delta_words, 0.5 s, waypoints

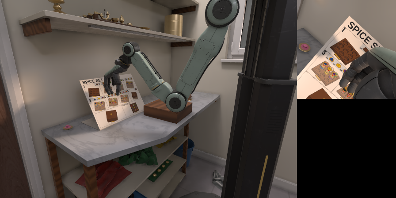R -199 203 883, 1 100 1, -86 0 51, 32, tips 20 31 149, 31 81 150, 8 82 150, -14 48 80. Base. Camera 402, 0 27 96, 100 0 0

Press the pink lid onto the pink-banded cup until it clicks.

R left 118 up 9 near 90 tipnear 1 ccw 12 open 1t500500500i500500500m500500500r500500499
